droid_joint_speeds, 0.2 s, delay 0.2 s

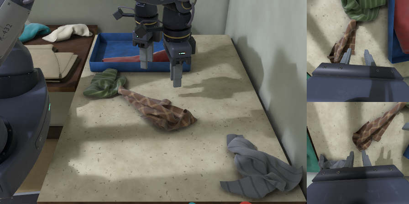R joints -30 49 -8 73 -13 65 27, 538 -10 167, 3 1 -100, -5 100 1, 24. L joints 4 35 19 98 -36 59 7, 478 163 131, 0 -1 -100, 44 90 -1, 40. Torso joints 489. Base. Camera 398 -712 611, 9 80 -59, 99 -11 0

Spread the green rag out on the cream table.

[0.01, -0.04, 0.07, 0.47, -0.16, -0.48, -0.27, 0.89, 0.10, 0.06, 0.07, -0.12, -0.04, 0.08, -0.49, 0.64, 0.000, 0.000, 0.000, 0.00]
